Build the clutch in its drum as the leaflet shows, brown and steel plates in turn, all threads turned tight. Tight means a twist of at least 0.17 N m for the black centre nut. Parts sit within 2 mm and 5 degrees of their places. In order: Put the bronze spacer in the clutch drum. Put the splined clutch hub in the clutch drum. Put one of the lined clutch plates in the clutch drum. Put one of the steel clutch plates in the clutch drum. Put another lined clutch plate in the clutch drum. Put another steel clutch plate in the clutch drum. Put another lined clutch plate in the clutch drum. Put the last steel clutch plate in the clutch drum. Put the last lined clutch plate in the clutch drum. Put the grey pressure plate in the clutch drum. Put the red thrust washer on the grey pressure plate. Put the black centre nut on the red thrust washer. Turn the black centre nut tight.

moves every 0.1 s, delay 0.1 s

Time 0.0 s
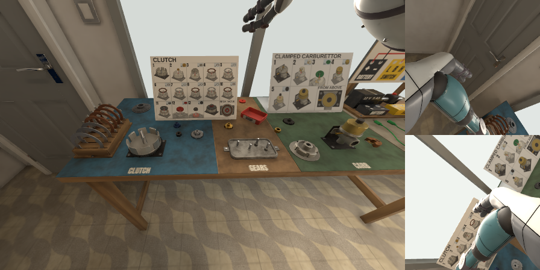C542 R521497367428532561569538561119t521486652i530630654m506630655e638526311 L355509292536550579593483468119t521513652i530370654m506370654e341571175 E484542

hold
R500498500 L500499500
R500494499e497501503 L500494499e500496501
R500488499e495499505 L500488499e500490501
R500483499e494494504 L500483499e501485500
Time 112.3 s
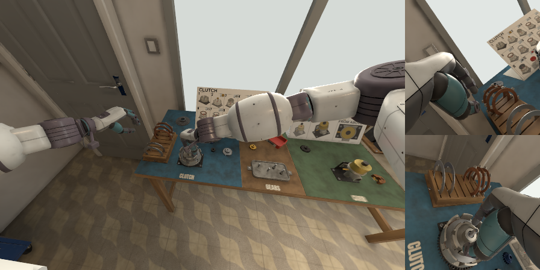C546 R483640359499600501439499580027t521525653i522591654m509555593e604538319 L417608371522587545462550422016t521461653i530424655m506424655e327541241 E506546

R500478499500511500500
R500482500500509500500
R500490500500505499500
R500496500500502499500
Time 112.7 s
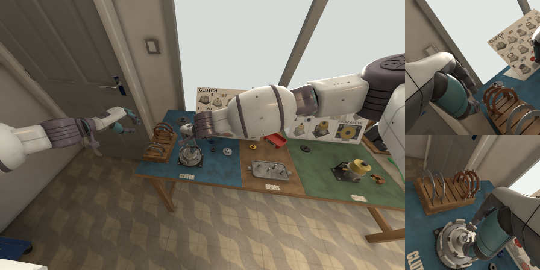C546 R483632359498600501451498587027t521525653i522591654m509555593e604535319 L417608371522587545462550422016t521461653i530424655m506424655e327541241 E506546

hold
hold
L501503507496499496500m500501500
L501506515493498493500t500496499i500503499m500502499
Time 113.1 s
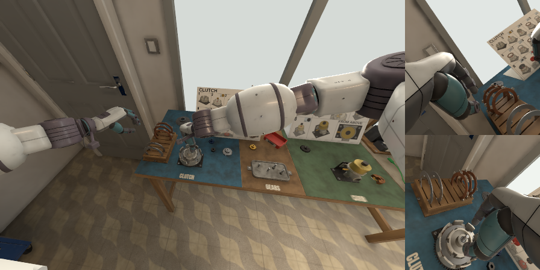C546 R483631359499600501452499588027t521525653i522591654m509555593e604534319 L417608371522587545462550422016t521461653i530424655m506424655e327541241 E506546

L501510522490498490500t500499500i500502500m500502500
L501511525488497489500t500498500i500501500m500501500
L502511527487497487500t501493498i500504499m500503499
L502511527487497487500t500499500i500501500m500501500
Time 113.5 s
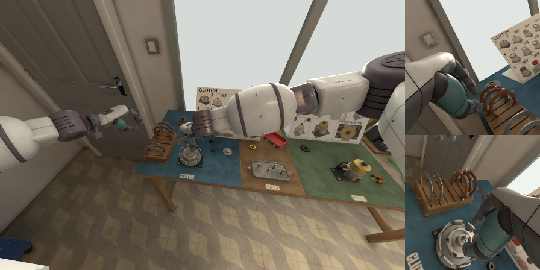C546 R483631359499600501452499588027t521525653i522591654m509555593e604534319 L418612378532588534470543415013t521459653i530426654m506425655e329546248 E506546

L502511526487497487500t500498499i500502499m500501499
L502512526487497487500t499503502i500498501m500499501
L501513527486497487500
L501513527487496487500t500502501
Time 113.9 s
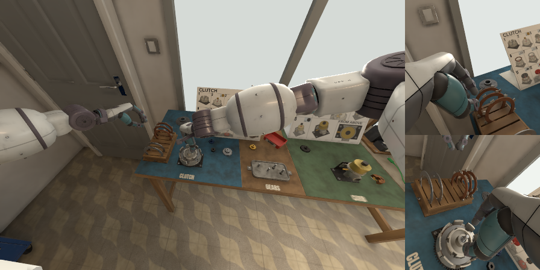C546 R483631359499600501452499588027t521525653i522591654m509555593e604534319 L419616388548586519481531407008t522456652i530428654m506427654e332552259 E506546

L502512527487496487500
L502513526487496487500
L504515525488497487500
L506519521489497489500
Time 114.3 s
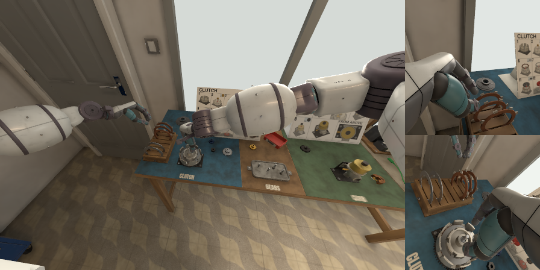C546 R483631359499600501452499588027t521525653i522591654m509555593e604534319 L421621399563578505490515402012t521458653i530426655m506426655e337560270 E506546

L508521513493498493500
L509518505
L506511500
L502504499
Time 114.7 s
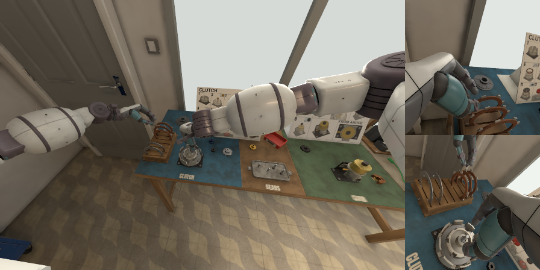C546 R483631359499600501452499588027t521525653i522591654m509555593e604534319 L424629405571570499493505400012t521458653i530426655m506426655e342568277 E506546

hold
hold
L503505504500501501500
L507508508500502501500
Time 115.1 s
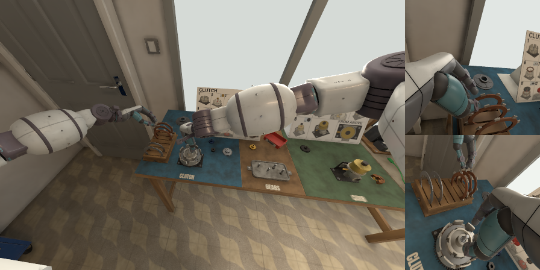C546 R483631359499600501452499588027t521525653i522591654m509555593e604534319 L425630405571570499493505400012t521458653i530426655m506426655e342569277 E506546

L509510507500502501500e507505512
Re498497501 L508508504
L506507501
L505505499500500500500t500498500i500502500m500503500
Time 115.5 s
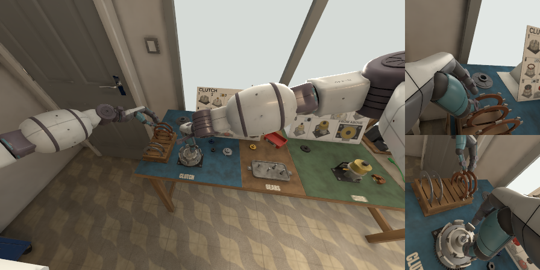C546 R483631358499600501452499588027t521525653i522591654m509555593e603534319 L428633407570571497491505401012t521458653i530426655m506426655e344570280 E506546

L503504497t500494500i500506500m500506500
Lm500506500
Lt500495500i500506500m500506500
Lt500495500i500505500m500505500
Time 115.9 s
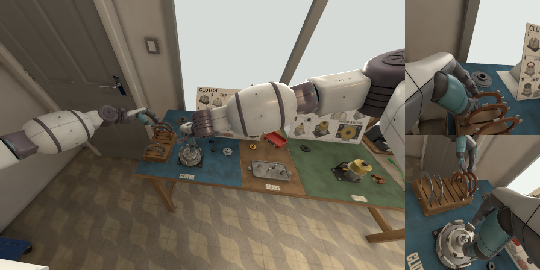C546 R483630359499600501452499588027t521525653i522591654m509555593e603533319 L429635406570571497491505401002t521454653i530430655m506431655e345571281 E506546

Lt500494498i500505498m500503498
Lt502481493i499511495m501506496
Lt504470486i499518491m501509494
Lt504469485i499520490m501510494
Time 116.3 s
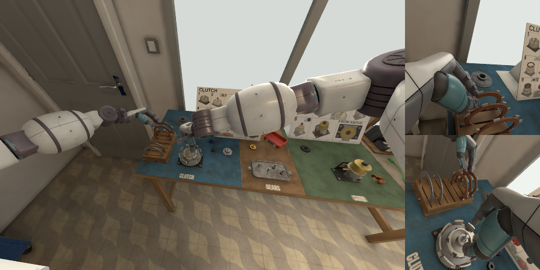C546 R483630359499600501452499588027t521525653i522591654m509555593e603533319 L429635406570571497491505401000t521452653i530433655m506433655e345571281 E506546

R500499500500501501500t500497500i500502500 L500498499t504469486i499521490m501512494
R502496499502505503500t500494500i500506500 L500487499
R505493498504509505500t500491500i500509500 L501475500i498520491
R508490498506512508500t500489500i500510500 L508467499499500500500
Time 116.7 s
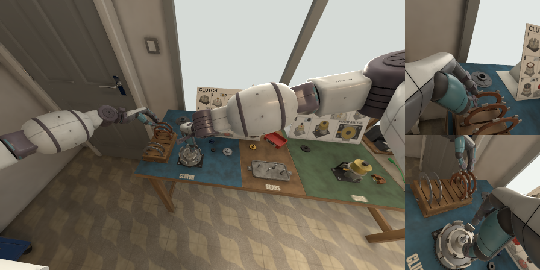C546 R483630358498600502455497589031t521523653i522594655m509555593e605534318 L429633406570571497491505401000t522451653i531434654m506433654e344570280 E506546

R510489497506514509500t500489500i500511500 L517468498497499500500
R510489497507516510500t500489500i500511500e516520491 L530469497495498499500
R509489497507516510500t500489500i500511500e512519492 L539471495493496498500i491515493m500514493
R508489497508516510500t500489500i500510500e510520493 L542476488490494498500
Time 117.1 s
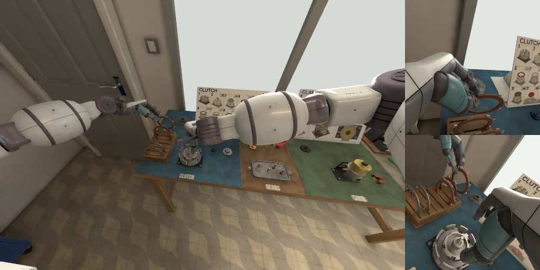C546 R486625358487598512474485595051t521509653i522607655m509555593e611542315 L436620405571571496493502400000t521452653i538438653m507432655e343564282 E506546

R508489496508516510500t500489500i500510500e507521495 L538483482488492497500t506468486i491517492
R508489496507516510500t500489500i500509500 L528492477486491497500
R509489497507516509500t500491499i500508499 L519500474484490496500
R508488497507516509500 L514503474484490496500m501509495
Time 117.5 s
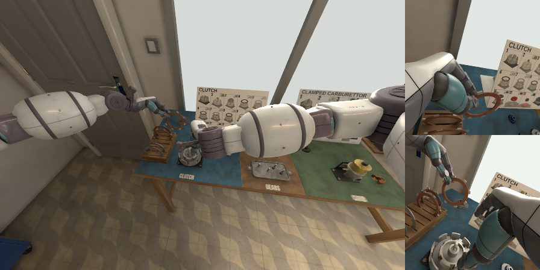C546 R489620357477594526499473596073t521495653i522622655m509555593e615550312 L451613398574567493503485401000t521451653i525434654m505435654e344558285 E506546

R506490496507515509500 L513506473484490496500
R505493498506512507500i500501500e495513501 L513506473484491496500e498495497
R503496498504508504500 L513506473484491496500
L513506474485491496500
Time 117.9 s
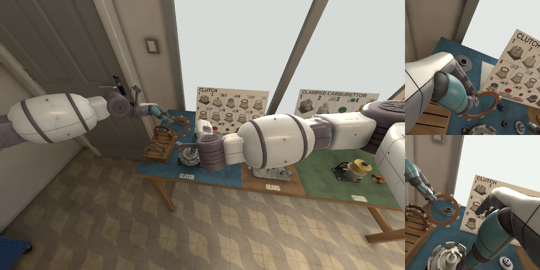C546 R492615357472587539522466591080t521490652i522626654m509555593e615557311 L457614387579560490516463408000t521451653i525433654m506435654e343557283 E506546

L513507473484490496500
L513505473484490496500
L514505473484491496500
R501500500 L515507474484491497500t504469486i504521491
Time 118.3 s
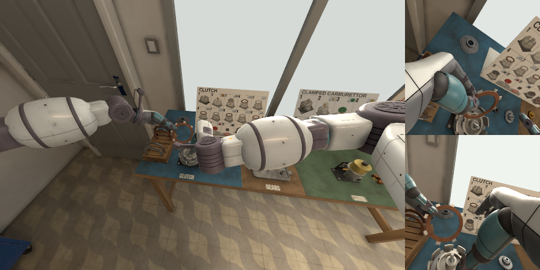C546 R492615357472586542525465590080t521490652i522626654m509555593e615558312 L463616376584552489525443422000t522451653i525433654m506435654e342557281 E506546

L516509477484491497500
L519512484485491497500
L520514491486492496500e509505514
L517512496489494497500
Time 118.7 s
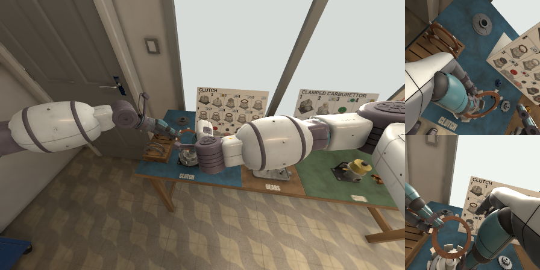C546 R493615357472586542525465590080t521490652i522626654m509555593e615558312 L470620367589545490531426440000t522451653i528433655m506435654e343559283 E506546

L512508499493496498500
L506504499
L502501499499499500500
hold
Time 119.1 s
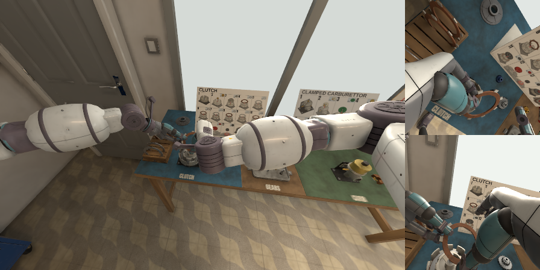C546 R493615357472587541525465590080t521490652i522626654m509555593e615558311 L475624366591541491532419451000t522451653i528433655m506435654e346560287 E506546

hold
R498513506496500501500 Lt502469486i501521490m501509496
R496525512492500502500e498510500
R495530514491500502500e496511501
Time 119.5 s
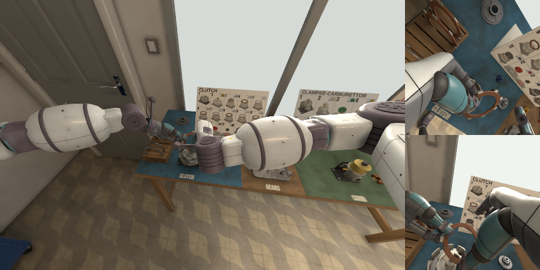C546 R492616357472587540526467591080t521490652i522626654m509555593e615559312 L475624366591542492533419452000t522451653i529434655m506435654e346560287 E506546

R495526512494500501500e495509501 Li498519491
R495521508497500501500e494509501
R495515505
R497509502
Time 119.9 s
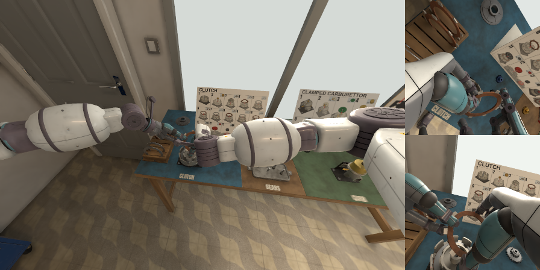C546 R490628362470590532526476593080t521490652i522626654m509555593e612563312 L475623366591542492533419452000t521451653i528434654m506434655e346560287 E506546

Li502521490
hold
Rt500505501
Rt500508501
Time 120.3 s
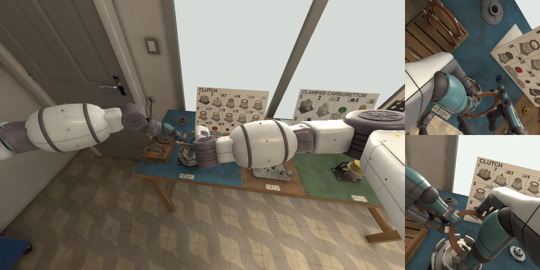C546 R489630362470590532526476593080t521490652i522626654m509555593e612565312 L475623366591542492533419452000t520451653i525434654m506434655e346560287 E506546

hold
Rt500502501i500497501
Rt501506502i500491503m500499497
Rt501513502i500485503m500499496
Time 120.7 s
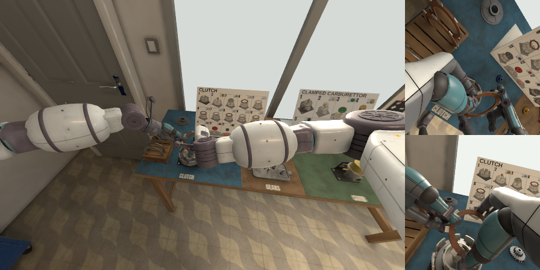C546 R489630362470590532526476593076t521494653i522626654m509555593e612565312 L475623366591542492533419452000t520451653i525434654m506434655e346560287 E506546

Rt500515502i500486503m500499496
Rt500517502i500488503m500500496
Rm500500496
Rt501516502m500500496
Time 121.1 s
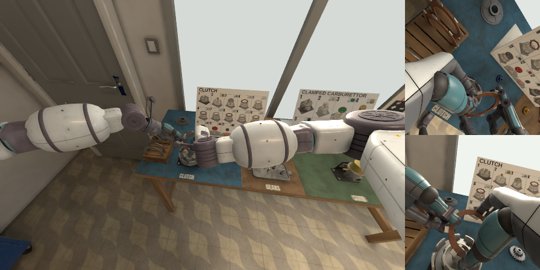C546 R489630362470590532526476593072t521495654i521622655m509554587e612565312 L475623366591542492533419452000t520451653i525434654m506434655e346560287 E506546

Rm500500496
Rt501512501i500490502m500500498 Li504522490m501510494
Rt500504501i500497501m500500501
Rt500499500i500501500m500500503
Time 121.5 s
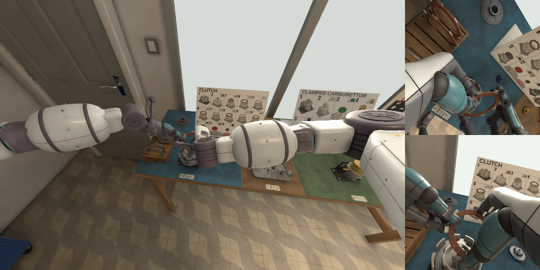C546 R489630362470590532526476593072t521495653i521622655m509554583e612565312 L475623366591542492533419452000t520451653i525434654m506434654e346560287 E506546

Rm500500502
Ri501500500
Rt500500501
Ri500501500
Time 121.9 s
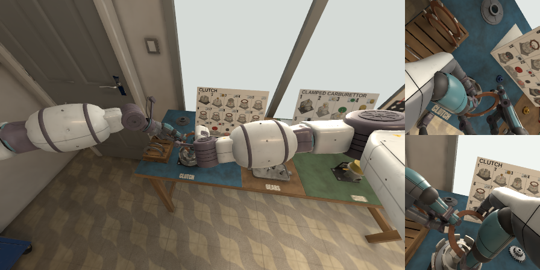C546 R489630362470590532526476593076t521492653i521624654m509554586e612565312 L475624366591542492533419452000t520451653i525434654m507434654e346560287 E506546

hold
Ri500502499
R500499499502501499500
R500499499504501499500
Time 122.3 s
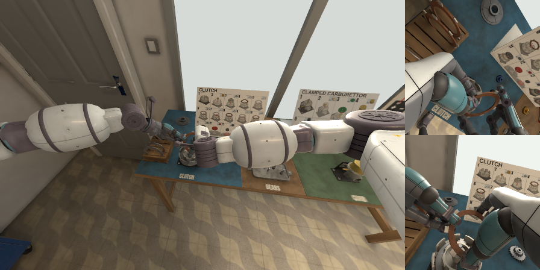C546 R489630362470590532526476593077t521492653i521625654m509554586e612565312 L475623366591542492533419452000t520451653i525434654m507434654e346560287 E506546

Ri500499500
R500500500i500499501 Li504523490
R500499500501501500500
Rt501500500i500495501m500500507
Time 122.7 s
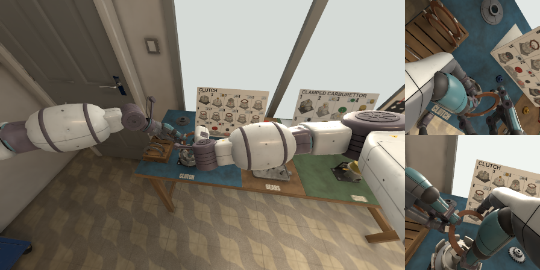C546 R489629362471589535527472592077t521492654i521625654m509554586e611566312 L475623366591542492533419452000t520451653i526434654m507434654e346560287 E506546

R500500500500500500500t501503500i500493501 Li502521490m500511495
Ri500499500
Rt500503501i500497501
Rt500508502i500491502m500500497 Li501520491
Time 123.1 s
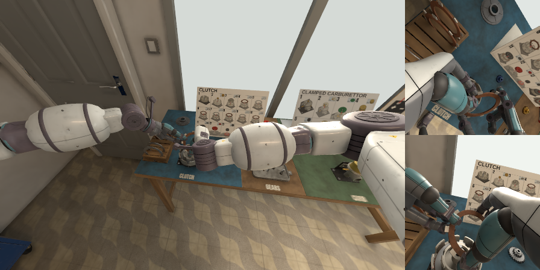C546 R489629362471589535527472592074t521494653i521622654m509554592e611566312 L475623366591542492533419452000t520451653i528434654m506433655e346560287 E506546

Rt500513503i501485503m500499496
Rm500500496 Li497515493
Ri501490501m500500496 Li491504498
Rt500504500m500500496 Lt507468486i493506497m501514493
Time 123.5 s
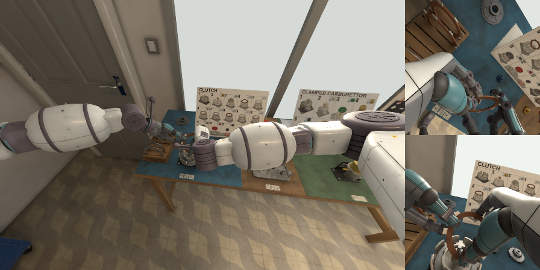C546 R490629362471589536527472592057t521504656i522611657m509554588e611566312 L475624366590542491533419452000t517451652i534437654m506431656e346560287 E506546

Rm500500496 Lt510469486i497513494
Rt500503500m500500496 Lt510470487i498516493m501516492
Ri500497500
Rt500498500i500502500m500500501
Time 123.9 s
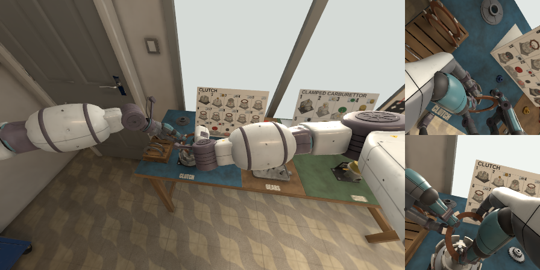C546 R489629362471589535527472592055t521506656i522608657m509554583e611566312 L475624366590542492533419451000t516450652i530435654m506430656e346560287 E506546

Rt500490498i499512499m500500507 Lt511470487i499516493
Rt500485497i499517497m500500508
Rt501486497i500513497m500501508
Rt501489497 Lt512470486i500517492
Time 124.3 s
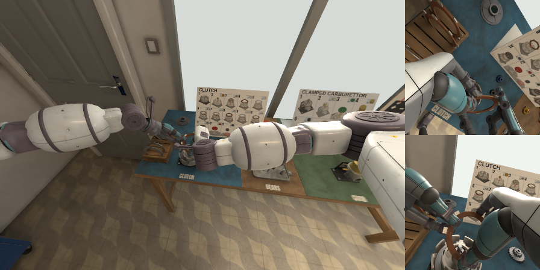C546 R489629362471589535527472592073t521494654i521621655m509554590e611566312 L475623366591542492533419451000t517450652i529435654m506431655e346560287 E506546

Rt500496499
Rt500499500
Rt500502501
hold
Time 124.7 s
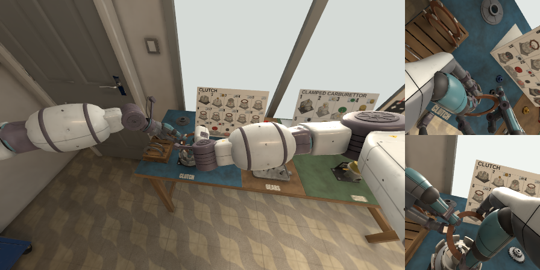C546 R489629362471589535527472592080t521488652i522622655m509555593e611566312 L475623366591542492533419452000t519450652i531434654m506432655e346560287 E506546

R500499500
R503491497
R506482493e507488498
R507480492e508486498 Lt512469487i498517493
R505485493
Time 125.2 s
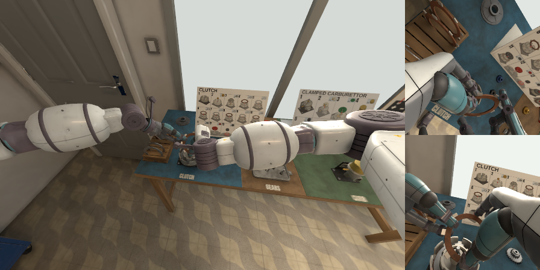C546 R491626361471589536527472592078t522489653i522622655m509555593e612564312 L475624366591541492533419452000t519450652i531434654m506432655e346560287 E506546

R502493496
Lt510470486i499520491m501513493
R500500501
Lt503471486m501509495
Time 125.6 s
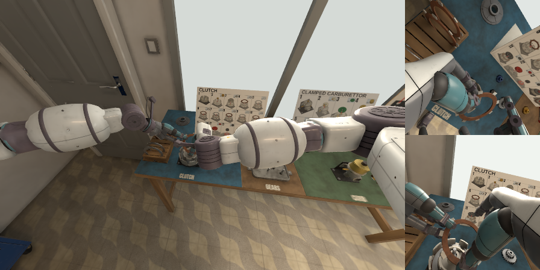C546 R492622359471589536527472592078t522489653i522622655m509555593e614561311 L475624366591542492533419452000t526450653i531432655m506435654e346560287 E506546

hold
hold
R498503500496504501500
R496507500492507502500
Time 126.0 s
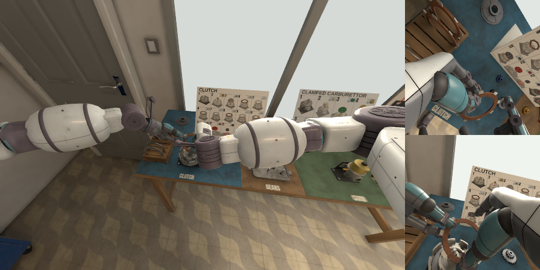C546 R492622359471589535527472592078t522489653i522622655m509555593e614561311 L475624366591542492533419452000t527450653i533432655m506435654e346560287 E506546

R494511501491508503500
R494513502493507503500e488509505 Lt501470487i496520491m500510495
R495515504496505502500e489508504
R495515504
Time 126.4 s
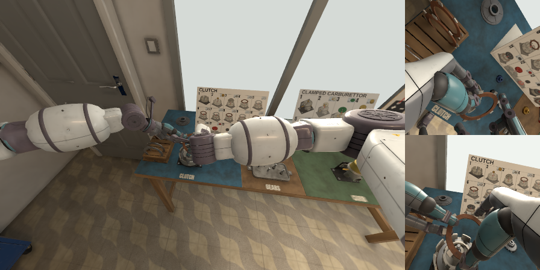C546 R490626359470591529538484591078t522489653i522622655m509555593e610565313 L475624366591542492533419452000t527450653i533432655m506435654e346560287 E506546

R497510503
Ri500505499
R500500500i500505498 Lt500470486i497521490m501508496
Rt500503500i500501499
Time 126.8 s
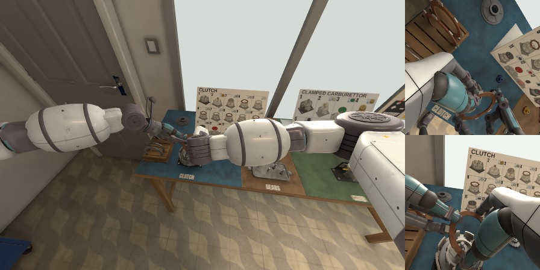C546 R489630361471591528539485591079t522489653i522624655m509555593e608567314 L475624366591542492533419452000t526450653i532432655m506435654e346560287 E506546

Rt500506500i500499500
Rt500503500i500497501 Lt501471487i500523490
Rt500505501i500491502m500500499
Rt500509503i500486503m500499496
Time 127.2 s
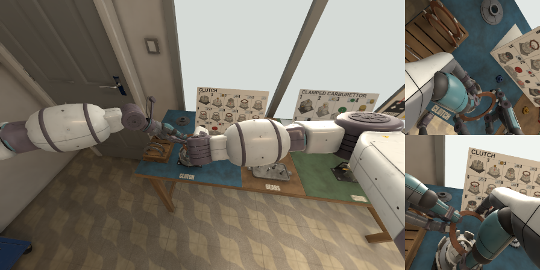C546 R489630361471591528539485591076t521493653i522625654m509555593e608567314 L475624366591542492533419452000t525450653i529432655m506435654e346560287 E506546

Rt500515503i500482502 Lt500471487i497521491m500510495
Rt500515502m500500496
Ri501487502m500500496
Rt501515502m500500496
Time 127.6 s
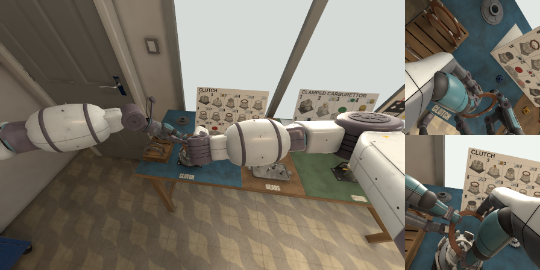C546 R489630361471591528539485591069t521495654i521616655m509554589e608567314 L475624366591542492533419452000t525450653i533433655m505434654e346560287 E506546

Rm500500496
Ri501488501m500500496
Rt501511501i501491501m500500498
Rt500504501i500497501m500500501 Lt499471487i496520491m502509496
